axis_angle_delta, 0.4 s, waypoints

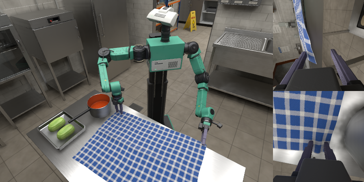R 302 -389 14, 0 0 -100, -59 -81 0, 28. L 638 101 -24, 81 -49 -33, -28 17 -94, 64. Camera 1131 -335 831, -79 8 -61, 13 99 -4

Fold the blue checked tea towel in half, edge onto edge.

right position: 0.0 0.0 -0.3; gripper: 0.9
left position: 0.2 0.1 1.2; rotation: -0.46 -0.88 0.10 4.1; gripper: 3.8
